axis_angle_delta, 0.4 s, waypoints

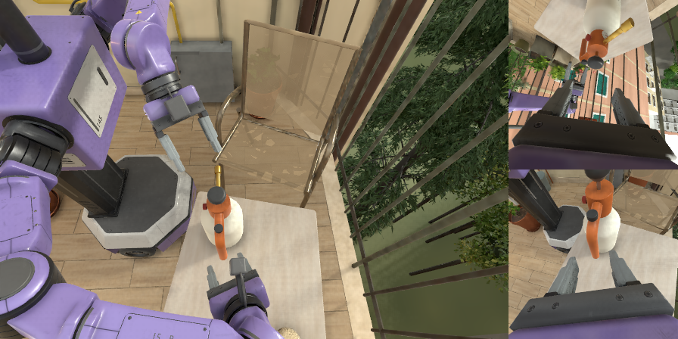R 479 -442 788, -26 66 -71, 93 36 0, 56. L 429 -254 934, 38 -60 -71, 84 54 0, 70. Camera 517 -534 1356, 4 50 -86, 100 -4 3

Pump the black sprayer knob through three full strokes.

right position: -1.5 -4.9 1.3; rotation: 0.00 0.00 -1.00 12.5
left position: 0.0 -0.1 0.0
